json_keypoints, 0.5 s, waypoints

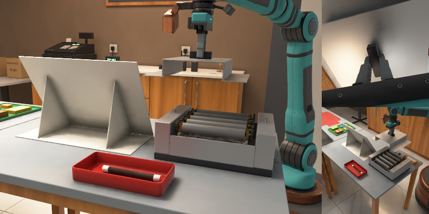R 716 -85 270, 0 0 -100, 87 49 -1, 18. Camera 1440 533 296, -65 -73 -21, -75 67 3
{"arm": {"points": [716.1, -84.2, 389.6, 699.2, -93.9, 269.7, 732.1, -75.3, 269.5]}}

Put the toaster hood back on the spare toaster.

{"arm": {"points": [755.6, 31.0, 380.4, 747.0, 26.2, 260.4, 764.5, 36.1, 260.4]}}
